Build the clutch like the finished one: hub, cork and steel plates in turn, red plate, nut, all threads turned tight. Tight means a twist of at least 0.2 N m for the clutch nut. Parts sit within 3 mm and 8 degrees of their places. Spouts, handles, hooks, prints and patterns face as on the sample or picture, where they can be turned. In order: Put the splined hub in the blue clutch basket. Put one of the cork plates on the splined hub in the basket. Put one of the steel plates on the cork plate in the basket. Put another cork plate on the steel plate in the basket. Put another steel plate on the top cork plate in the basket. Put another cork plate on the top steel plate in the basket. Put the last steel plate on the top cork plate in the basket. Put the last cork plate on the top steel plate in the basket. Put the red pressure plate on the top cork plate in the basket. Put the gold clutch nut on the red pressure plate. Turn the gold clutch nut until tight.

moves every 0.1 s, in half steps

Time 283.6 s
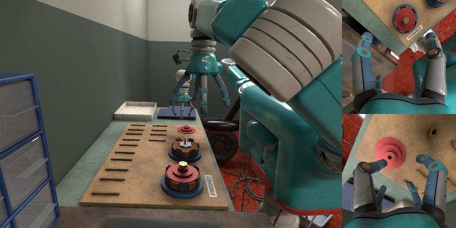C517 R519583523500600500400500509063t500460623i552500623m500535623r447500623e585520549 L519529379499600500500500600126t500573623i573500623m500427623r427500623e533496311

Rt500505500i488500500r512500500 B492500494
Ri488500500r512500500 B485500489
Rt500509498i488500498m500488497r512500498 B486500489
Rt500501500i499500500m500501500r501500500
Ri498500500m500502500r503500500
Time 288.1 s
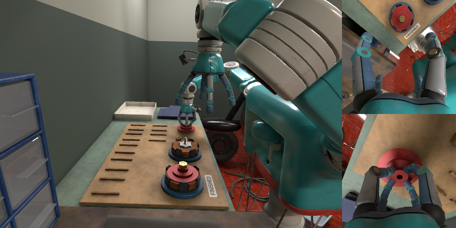C517 R526599524501600501401501511029t500481622i522500622m500523622r480500623e590524550 L524529381499600500502500600126t500573623i573500623m500427623r427500623e535496312

R497420467t500525484i466500477m500465477r536500474
R495420445t500528482i463500473m500462473r539500470
R492436419t500530478i460500468m500459468r541500465
R491456402
R490476394
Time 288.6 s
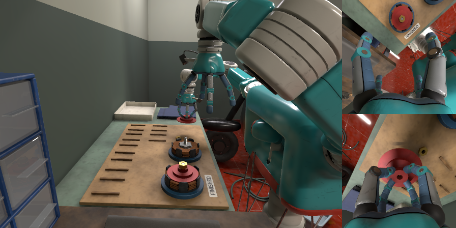C517 R525580507500600501401500511028t500481622i521500622m500523622r480500622e583524548 L524529381499600500502500600126t500573623i573500623m500427623r427500623e535496312

R490490394t500530479e416520479
R491496392e410520471
R490496389e404518460
R492496390
R491496392
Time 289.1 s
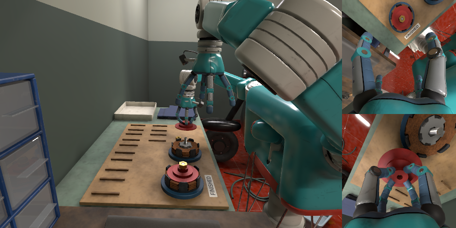C517 R521579478500600501401500511028t500481622i521500622m500523622r480500622e558529539 L524529381499600500502500600126t500573623i573500623m500427623r427500623e535496312

R491498395
R491498402
R493500417
R495504440
R499508468
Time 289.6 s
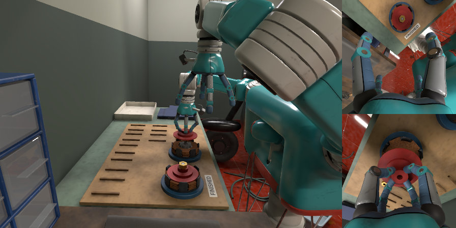C517 R519580456500600502401500511028t500481622i521500622m500523622r480500622e539533523 L524529381499600500502500600126t500573623i573500623m500427623r427500623e535496312

R501510487
hold
hold
Ri460501469r541501465
hold
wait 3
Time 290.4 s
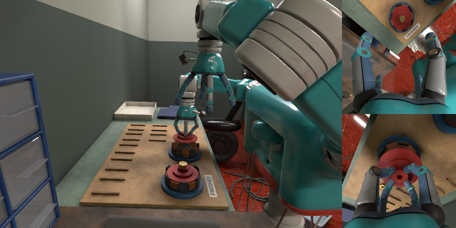C517 R519582453500600501401500511028t500481622i521500622m500523622r480500622e538534522 L524529381499600500502500600126t500573623i573500623m500427623r427500623e535496312

R504500500
R504504500503500499500
R504508500i461501470m501460469r541501465
R503510499i461501470m501460469r541501465
R504516500i461501470m501460469r541501465
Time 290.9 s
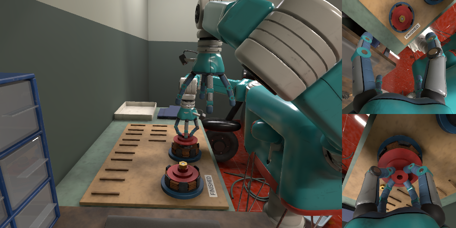C517 R519585454501600502401500511028t500481622i521500622m500523622r480500622e538535521 L524529381499600500502500600126t500573623i573500623m500427623r427500623e535496312

R503520502i461501470m501460469r541501465
R502522501i461501470m501460469r541501465
R501522498i461501470m501460469r541501464
R501518498i461501470m501460469r541501464
R502510501i461501470m501460469r541501464
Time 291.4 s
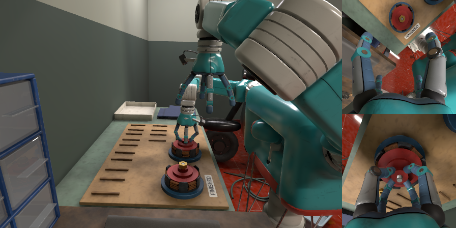C517 R519590454501600502401500511028t500481622i521500622m500523622r480500622e538538522 L524529381499600500502500600126t500573623i573500623m500427623r427500623e535496312

R502504501i461501470m501460469r541501465
Rt500530478i461502470m501460469r541501464
Ri461502470m501460469r541501464
Ri461502470m501460469r541501464
Ri461502470m501460469r541501464
Ri461502470m501460469r541502464
Ri461502470m501460469r541502464
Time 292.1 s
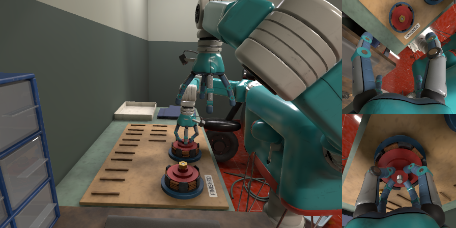C517 R519591454501600502401500511028t500481622i521500622m500523622r480500622e538539522 L524529381499600500502500600126t500573623i573500623m500427623r427500623e535496312

Ri461502470m501460469r541502464
Rt500524485i468502480m501467479r534502476
Rt500509496i488501495m500487495r514501494
R503496499t500499500i501500500m500501500r499500500
R503494499t500498500i502500500m500502500r498500500
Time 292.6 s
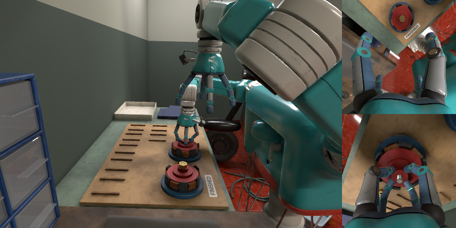C517 R519591454501600502401500511031t500480622i523500622m500524622r479500623e538539522 L524529381499600500502500600126t500573623i573500623m500427623r427500623e535496312

R502492501t500497500i503500500m500503500r497500500
R502484501t500497500i503500500m500503500r497500500
R501476503t500491500i508500500m500508500r491500500
R500466512500494500500i506500500m500505500r492500500
R498460522500486500500e518472521
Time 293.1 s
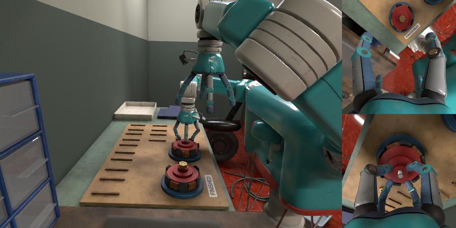C517 R519587455501600502400500510046t500471623i530500623m500531623r471500623e539536523 L524529381499600500502500600126t500573623i573500623m500427623r427500623e535496312

R497470531500476500500
R496486533500468500500
R497496531500464500500
R496498528500462500500
R497496527500462500500
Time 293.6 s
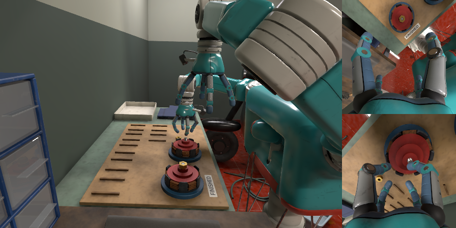C517 R518583463500600502402501481049t500469622i531500623m500531623r468500623e544534528 L524529381499600500502500600126t500573623i573500623m500427623r427500623e535496312

R497496527500464500500
R497498527500464500500
R497498527500462500500
R497498527499462502500
R497498527499464502500
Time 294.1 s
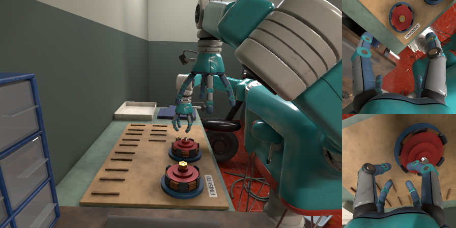C517 R517583470500600502414501449049t500469622i531500623m500531623r468500623e549534533 L524529381499600500502500600126t500573623i573500623m500427623r427500623e535496312

R497498527500462500500
R497496527500462500500
R497498527500462500500
R497498527500464500500
R497500527500462500500
